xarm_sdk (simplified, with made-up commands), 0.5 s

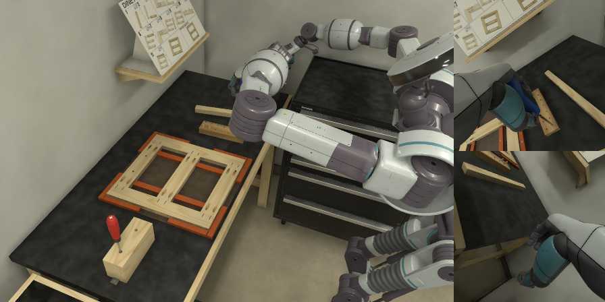R 709 -736 82, 22 -12 -97, 76 64 9, 65, tips 21 15 153, 30 100 155, 6 100 155. L 718 -232 230, 3 -3 -100, -100 0 -3, 35, tips 22 -30 153, 29 -86 155, 7 -85 153. Base. Camera 283 1099 1154, 27 -70 -66, -92 -38 3
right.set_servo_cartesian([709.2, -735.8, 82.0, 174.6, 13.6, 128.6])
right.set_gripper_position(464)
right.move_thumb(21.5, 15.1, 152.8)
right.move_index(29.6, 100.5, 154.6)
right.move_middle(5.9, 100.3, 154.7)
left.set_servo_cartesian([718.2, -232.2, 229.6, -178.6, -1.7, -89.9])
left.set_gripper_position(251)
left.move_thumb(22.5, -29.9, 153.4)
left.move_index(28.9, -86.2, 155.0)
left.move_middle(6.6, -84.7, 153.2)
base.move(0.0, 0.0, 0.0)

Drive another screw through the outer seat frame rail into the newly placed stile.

right.set_servo_cartesian([709.1, -735.8, 81.4, 174.6, 13.6, 128.6])
right.move_thumb(21.4, 15.2, 152.8)
right.move_middle(5.9, 101.0, 154.6)
left.set_servo_cartesian([715.9, -232.4, 223.3, -178.7, -1.9, -89.8])
left.set_gripper_position(143)
left.move_thumb(22.7, -67.7, 140.4)
left.move_index(29.4, -63.2, 147.8)
left.move_middle(6.6, -69.0, 147.4)
